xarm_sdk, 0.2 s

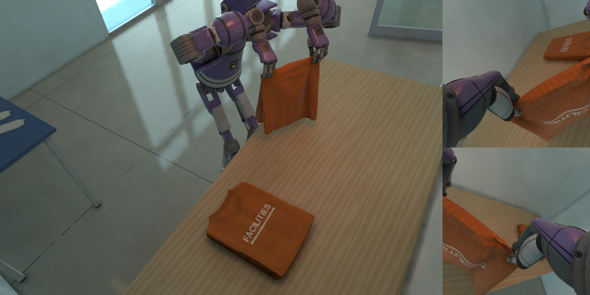R 421 -82 372, 0 0 -100, 98 -21 0, 3, tips 20 31 125, 22 50 126, 3 48 125, -12 47 121. L 474 121 372, 1 0 -100, -98 22 -1, 3, tips 12 -33 125, 22 -50 126, 5 -51 126, -13 -49 123. Base. Camera 1236 -795 1134, -59 32 -74, 57 82 -10
right.set_servo_cartesian([420.8, -82.2, 371.8, 179.8, 0.0, 77.7])
right.set_gripper_position(29)
right.move_thumb(20.2, 30.5, 124.8)
right.move_index(21.7, 49.9, 125.6)
right.move_middle(3.2, 47.6, 125.5)
right.move_ring(-12.4, 47.2, 121.4)
left.set_servo_cartesian([473.5, 120.9, 371.9, -179.7, 0.2, -102.8])
left.set_gripper_position(27)
left.move_thumb(12.5, -32.7, 124.7)
left.move_index(21.5, -50.5, 125.7)
left.move_middle(5.2, -51.0, 126.4)
left.move_ring(-13.1, -48.6, 122.5)
base.move(0.0, 0.0, 0.0)

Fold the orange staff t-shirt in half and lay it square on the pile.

right.set_servo_cartesian([408.4, -92.3, 372.8, 179.8, 0.0, 83.2])
right.set_gripper_position(2)
right.move_thumb(21.0, 74.4, 102.6)
right.move_index(17.2, 23.6, 111.4)
right.move_middle(5.9, 34.4, 117.7)
right.move_ring(-12.0, 47.4, 121.6)
left.set_servo_cartesian([439.3, 115.1, 372.9, -179.7, 0.2, -96.3])
left.set_gripper_position(0)
left.move_thumb(20.5, -76.5, 101.8)
left.move_index(18.5, -26.8, 112.6)
left.move_middle(5.0, -35.8, 118.0)
left.move_ring(-12.6, -47.4, 121.7)
base.move(0.1, -0.1, 0.0)
